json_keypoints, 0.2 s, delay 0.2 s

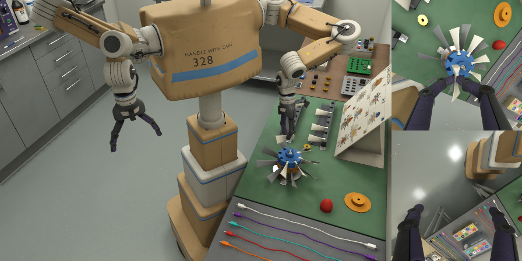R 272 -386 1167, 0 0 -100, 0 100 0, 126, tips 0 -74 146, 0 74 147. L 298 190 951, 24 -6 -97, 95 -19 25, 0, tips 0 6 145, 0 -9 146. Base. Camera 1055 -497 1809, -72 28 -63, 42 90 -8
{"right": {"points": [272.4, -386.2, 1286.6, 272.2, -459.3, 1166.7, 272.2, -313.2, 1166.6], "thumb": [0.0, -74.4, 146.1], "index": [0.0, 73.6, 146.7]}, "left": {"points": [268.9, 196.5, 1067.5, 307.2, 187.6, 953.7, 288.2, 191.5, 948.8], "thumb": [0.0, 5.5, 145.0], "index": [0.0, -9.3, 145.6]}, "base": [0.0, 0.0, 0.000]}

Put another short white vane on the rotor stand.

{"right": {"points": [272.0, -386.4, 1286.6, 271.7, -459.4, 1166.6, 271.7, -313.3, 1166.7]}, "left": {"points": [291.6, 132.0, 1038.7, 330.6, 126.2, 924.9, 311.3, 128.2, 920.0], "thumb": [0.0, -16.6, 131.3], "index": [0.0, 23.6, 124.4]}}
